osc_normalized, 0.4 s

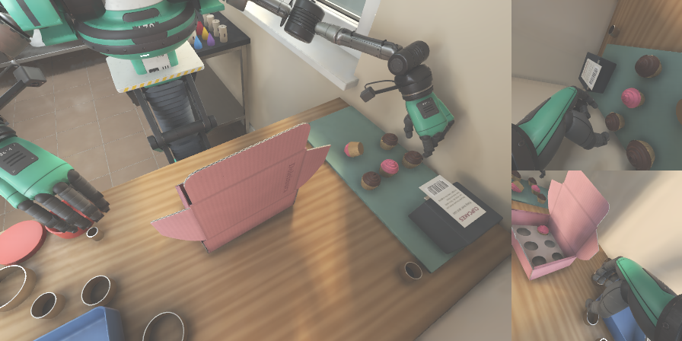R 508 -222 1050, 11 6 -99, 84 53 13, 40, tips 15 19 124, 21 74 126, 4 74 125, -13 75 122, -28 77 109. L 649 507 949, 10 41 -91, -97 26 1, 35, tips 15 -13 124, 15 -82 125, 6 -43 74, -10 -40 66, -22 -39 59. Base. Camera 807 -61 1397, -52 28 -81, 48 88 0

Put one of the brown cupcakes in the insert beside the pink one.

[0.000, 0.000, 0.000, 0.000, 0.000, 0.000, 0.17, 0.000, 0.000, 0.000, 0.000, 0.000, 0.000, 0.000, 0.000, 0.000, 0.000, 0.000, 0.000, 0.000, 0.000, 0.000, 0.033, 0.104, -0.040, -0.012, 0.007, 0.038, 0.26, 0.000, 0.000, 0.000, 0.000, 0.000, 0.000, 0.000, 0.000, 0.000, 0.000, 0.000, 0.000, 0.000, 0.000, 0.000, 0.000, 0.000, 0.000]
